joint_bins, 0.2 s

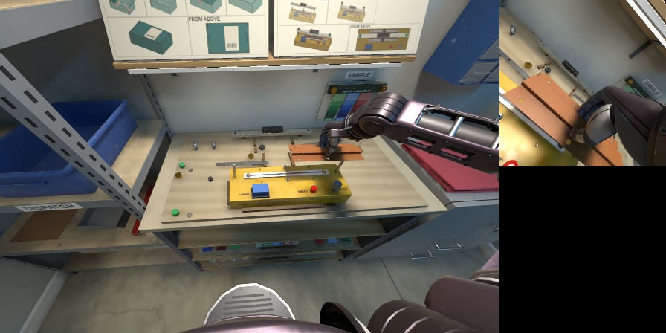R joints 111 71 -109 116 69 -63 51, 496 -269 191, 0 0 -100, 100 2 0, 21, tips 13 21 105, 18 54 106, 3 54 105, -11 53 103, -24 50 92. Torso joints 685. Base. Camera 129 -8 544, 66 -4 -75, -7 -100 0

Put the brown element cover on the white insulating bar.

128 129 128 128 128 129 127 20 128 128 128 128 128 128 128 128 128 128 128 128 128 128 128 128 127 167 128
